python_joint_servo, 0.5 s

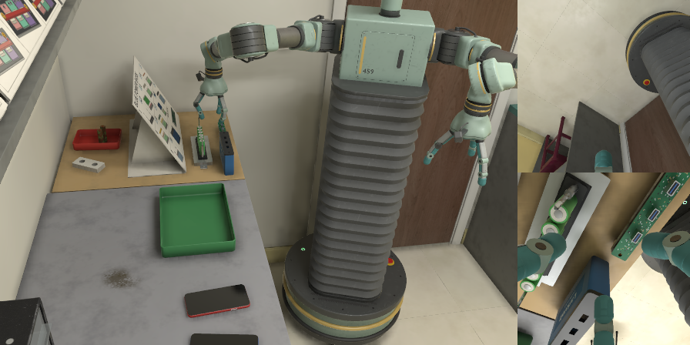R joints 103 26 105 125 71 78 -102, 151 -558 121, 0 -1 -100, -35 94 -1, 66, tips 0 -41 146, 36 21 147, -35 21 147. L joints 98 36 -86 92 -126 122 -76, 533 199 259, 0 0 -100, 0 -100 0, 142, tips 0 82 147, 71 -41 147, -71 -41 147. Torso joints 483. Base. Camera 1713 -145 929, -83 -13 -54, -18 98 3
right.servo_j([1.802, 0.450, 1.840, 2.185, 1.243, 1.354, -1.786])
right.gripper.move(0.066)
right.move_thumb(0.000, -0.041, 0.146)
right.move_index(0.036, 0.021, 0.147)
right.move_middle(-0.035, 0.021, 0.147)
left.servo_j([1.704, 0.636, -1.496, 1.597, -2.195, 2.130, -1.331])
left.gripper.move(0.142)
left.move_thumb(0.000, 0.082, 0.147)
left.move_index(0.071, -0.041, 0.147)
left.move_middle(-0.071, -0.041, 0.147)
torso.move(0.483)
base.move(0.000, 0.000, 0.000)

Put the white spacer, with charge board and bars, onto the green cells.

right.servo_j([1.695, 0.635, 2.004, 2.219, 1.445, 1.316, -2.042])
right.gripper.move(0.067)
right.move_middle(-0.036, 0.021, 0.147)
left.servo_j([1.703, 0.634, -1.497, 1.591, -2.195, 2.129, -1.335])
